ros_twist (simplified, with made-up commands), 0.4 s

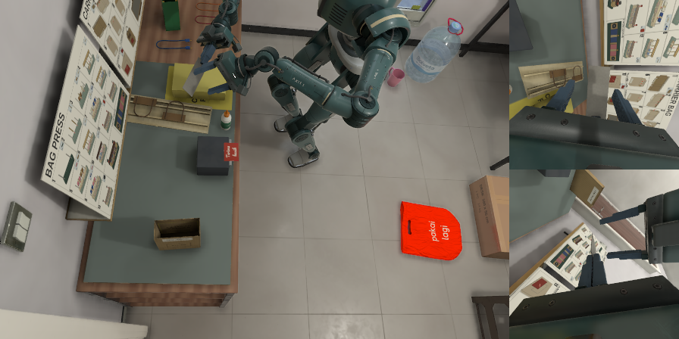R 623 130 292, 63 77 -8, -58 54 62, 0. L 639 208 301, 79 -24 -56, 42 -44 79, 69. Base. Camera 828 885 1259, -23 -34 -91, -94 32 12

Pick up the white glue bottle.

right_twist: {linear: {x: 0.003, y: -0.001, z: 0.004}, angular: {x: -0.01, y: 0.02, z: 0.00}}
right_gripper: {position: 0.001}
left_twist: {linear: {x: -0.078, y: 0.020, z: -0.073}, angular: {x: 0.46, y: -0.40, z: -0.29}}
left_gripper: {position: 0.069}
cmd_vel: {linear: {x: 0.000, y: 0.000}, angular: {z: 0.000}}
